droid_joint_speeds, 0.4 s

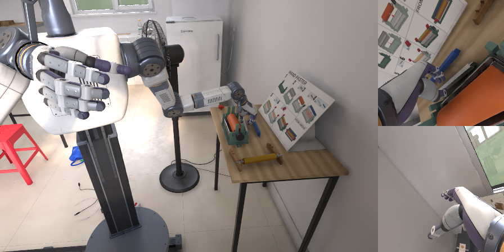R joints 70 13 -50 133 13 -90 125, 473 84 581, 42 88 -22, 91 -38 19, 96, tips 15 -12 123, 21 106 124, 4 106 125, -13 107 122, -28 104 102. L joints -31 18 85 85 26 -66 -21, -48 752 45, -34 2 -94, -43 -89 14, 21, tips 15 -29 124, 24 -65 125, 6 -65 125, -10 -40 66, -21 -39 59. Torso joints 751. Camera 798 62 685, -78 32 -53, 40 92 -3

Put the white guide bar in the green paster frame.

[0.00, 0.00, 0.00, 0.00, 0.00, 0.00, 0.00, 0.00, 0.000, 0.000, 0.000, 0.000, 0.000, 0.000, 0.000, 0.000, 0.000, 0.000, 0.000, 0.000, 0.000, 0.000, 0.000, 0.01, -0.01, -0.01, -0.09, 0.01, 0.09, -0.04, 0.78, 0.000, 0.000, 0.000, 0.000, 0.000, 0.000, 0.000, 0.000, 0.000, 0.000, 0.000, 0.000, 0.000, 0.000, 0.000, 0.000]
